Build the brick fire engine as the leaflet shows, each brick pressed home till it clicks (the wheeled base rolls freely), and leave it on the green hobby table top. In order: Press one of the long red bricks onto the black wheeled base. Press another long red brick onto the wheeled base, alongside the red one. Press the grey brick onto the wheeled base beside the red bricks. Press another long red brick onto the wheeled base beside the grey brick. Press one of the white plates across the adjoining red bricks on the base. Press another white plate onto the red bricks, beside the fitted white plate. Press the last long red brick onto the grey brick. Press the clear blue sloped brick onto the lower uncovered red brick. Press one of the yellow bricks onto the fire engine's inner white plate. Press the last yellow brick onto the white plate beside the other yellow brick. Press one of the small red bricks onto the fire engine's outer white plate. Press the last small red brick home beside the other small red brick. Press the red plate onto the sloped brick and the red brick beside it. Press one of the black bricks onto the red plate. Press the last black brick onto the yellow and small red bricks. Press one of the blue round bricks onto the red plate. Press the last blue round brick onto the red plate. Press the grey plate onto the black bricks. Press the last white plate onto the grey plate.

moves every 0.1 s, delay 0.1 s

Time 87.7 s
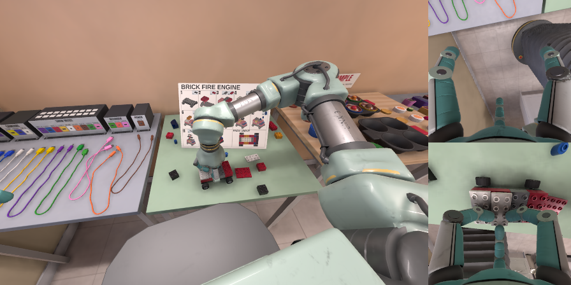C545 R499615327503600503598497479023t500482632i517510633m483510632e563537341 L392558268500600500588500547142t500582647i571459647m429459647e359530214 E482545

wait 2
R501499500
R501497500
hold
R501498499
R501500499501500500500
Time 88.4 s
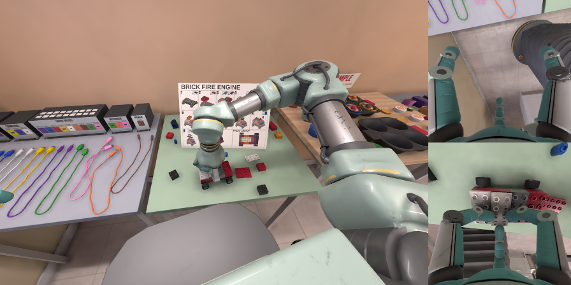C545 R499614327503600503598497479023t500482632i517510633m483510632e563536341 L392558268500600500588500547142t500582647i571459647m429459647e359530214 E482545

R501501499
R501501499
R501501499
hold
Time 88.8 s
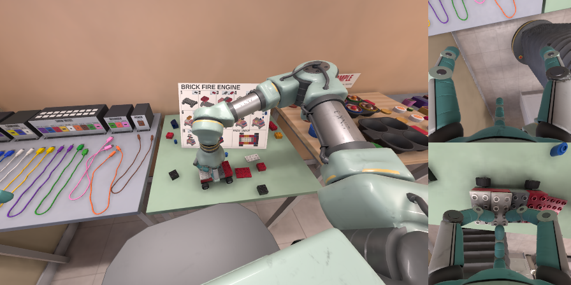C545 R499615327503600504598497479023t500481632i517510633m483510632e562537341 L392558268500600500588500547142t500582647i571459647m429459647e359530214 E482545

hold
Rm503500499
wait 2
R501499499t500501500i498499499m502500500
R501498499t500499500i499500500m501500500
R501495499t500498500i501501500m499501500
R501493500t500502499i497498498m503499498
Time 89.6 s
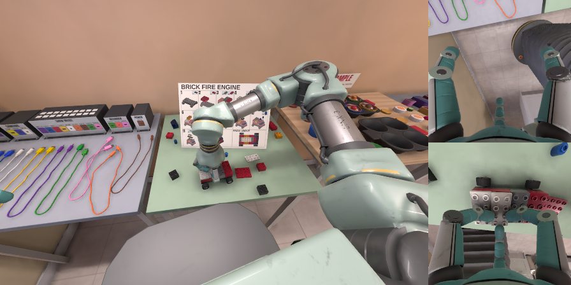C545 R499615327504600504598497479023t500481632i517510633m483510632e562537341 L392558268500600500588500547142t500582647i571459647m429459647e359530214 E482545

R501493501500500501500t500507496i490494493m509495494
R501496502499500501500t500512494i484491489m515491490
R501498505498500502500t500501502i500500502m500500502
R500499507497500503500t500500504i502501506m498501506
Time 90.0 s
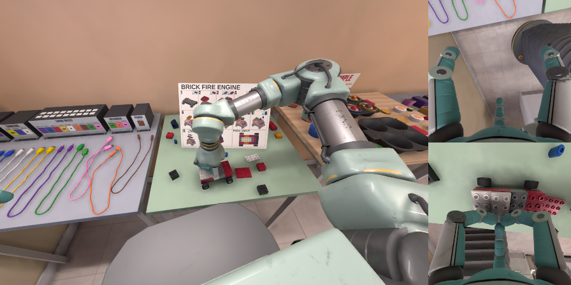C545 R498613328503600503598498479003t500489629i507504626m492504627e563536341 L392558268500600500588500547142t500582647i571459647m429459647e359530214 E482545

R500499507t500497502i502501504m498501503
R500499505498500502500t500506496i492495495m508495495
R501500503t500502499i498499499m502499499
R501503501t500504499i496497498m505497498
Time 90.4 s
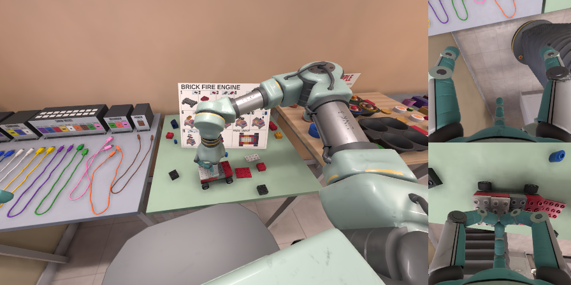C545 R498613330500600500598500479002t500490629i507503629m492504629e565537341 L392558268500600500588500547142t500582647i571459647m429459647e359530214 E482545

R501507500t500498502i501501502m499501502
R501511499t500498503i503502503m497502503
R501513499
R502516499i503502503
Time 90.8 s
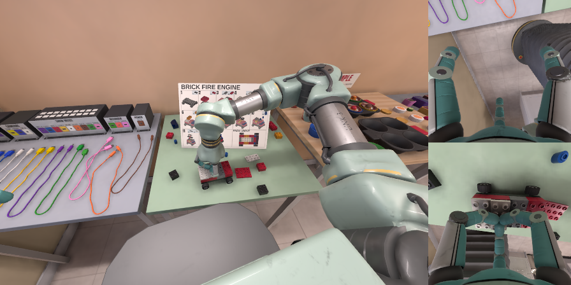C545 R498615331500600500598500479003t500490630i508504630m492505630e565538341 L392558268500600500588500547142t500582647i571459647m429459647e359530215 E482545

R502518499t500497503i504503503m497502503
R503517499t500497504i504503504m496502504
R503516499t500496505i505503505
Rt500495506i505503506m495502506
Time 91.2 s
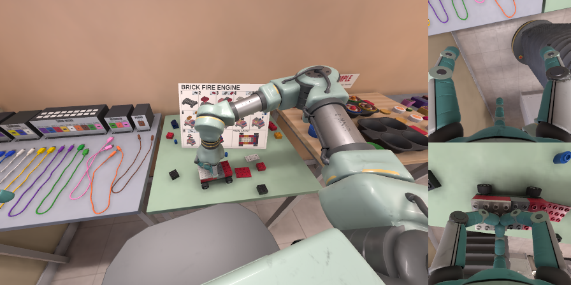C545 R497616332499600501598501479003t500491629i508505629m492505629e565539342 L392558268500600500588500547142t500582647i571459647m429459647e359530216 E482545

Ri506503507
Rt500494507m494502507
Rt500493508i507504508m493503508
R504515499i508504508
R504508499t500492509i509504509m492503509
R504502499t500491509i509505509m491503509
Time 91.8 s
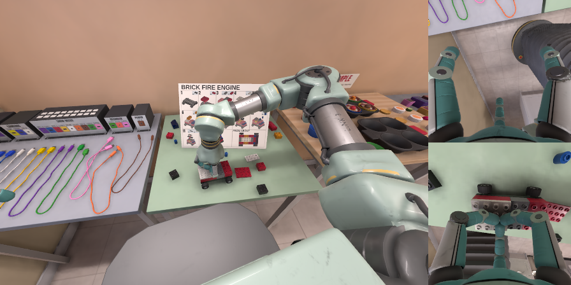C545 R497616332499600501598501479003t500491630i508505630m492505630e565539342 L392558268500600500588500547142t500582647i571459647m429459647e359530216 E482545

R503500499i510505509m490504509
R502499499t500487507i512507507m488506507
R502496499t500488505i511506505m489506505
R503491499
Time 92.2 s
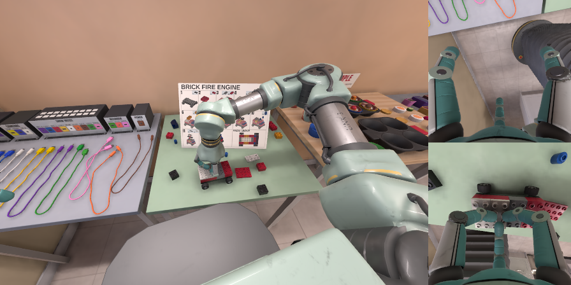C545 R498614331500600500598500479019t500482636i516509636m485508636e565538341 L392558268500600500588500547142t500582647i571459647m429459647e359530215 E482545

R505487501t500485502i514508501m487508500
R508482505t500481498i509506496m488508496
R515479512t500492495i505503495m494504495
R522479519501500501500t500501495i500500496m499501496
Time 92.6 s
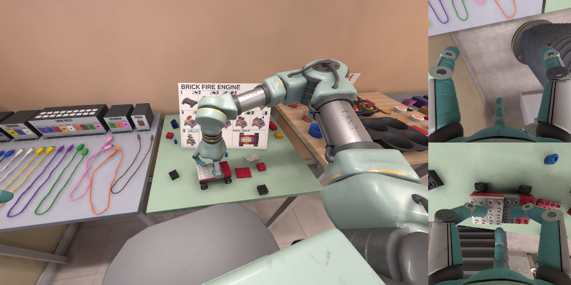C545 R500610332500600500598500479050t500464636i527515634m472515634e568535340 L392558268500600500588500547142t500582647i571459647m429459647e359530214 E482545

R527484524t500505497
R528492525m501500500
R522497521t500502500m501500500
R515499514t500501500
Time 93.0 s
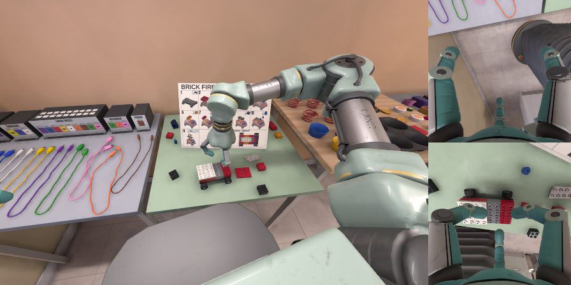C545 R508606340499600501598501479045t500469633i526515633m473515633e578533337 L392558268500600500588500547142t500582647i571459647m429459647e359530214 E482545

R508499507
hold
R502499500
hold
hold
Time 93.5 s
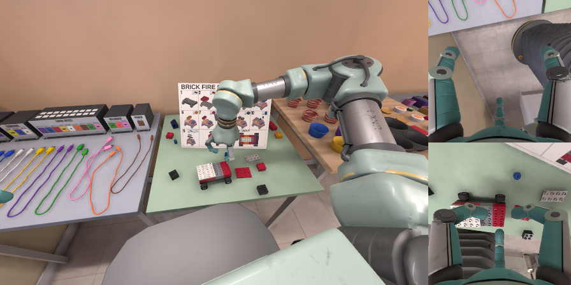C545 R510606342499600501598501479044t500470633i526515633m474515632e579533336 L392558268500600500588500547142t500582647i571459647m429459647e359530214 E482545

B504498495
B513493482
B526485464
B536478450
B540476445
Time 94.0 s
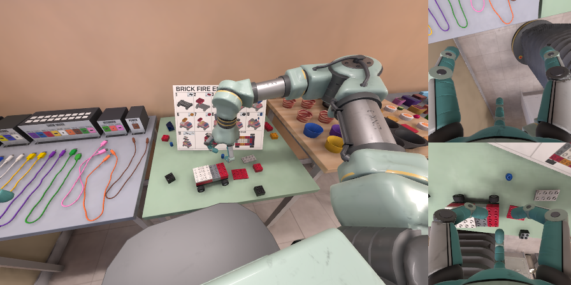C545 R511605344500600501598501479044t500470633i526515633m474515632e583533340 L392558269500600501588499547142t500582647i571459647m429459647e360530223 E482545

B535479452
B523486468
hold
hold
